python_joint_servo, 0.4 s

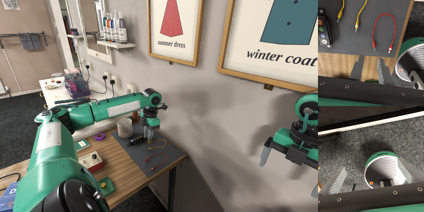R joints 111 3 -102 80 -68 84 -106, 570 98 267, 0 0 -100, 0 -100 0, 110. L joints 27 84 -25 97 85 -100 4, 456 606 139, -12 1 -99, -10 -99 1, 28. Torso joints 532. Camera 111 76 631, 55 70 -45, 79 -62 0
right.servo_j([1.936, 0.057, -1.774, 1.404, -1.182, 1.462, -1.852])
right.gripper.move(0.110)
left.servo_j([0.480, 1.458, -0.443, 1.699, 1.489, -1.742, 0.074])
left.gripper.move(0.028)
torso.move(0.532)

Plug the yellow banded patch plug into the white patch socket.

right.servo_j([1.936, 0.058, -1.774, 1.407, -1.182, 1.462, -1.851])
left.servo_j([0.590, 1.238, -0.537, 1.395, 1.260, -1.767, -0.152])
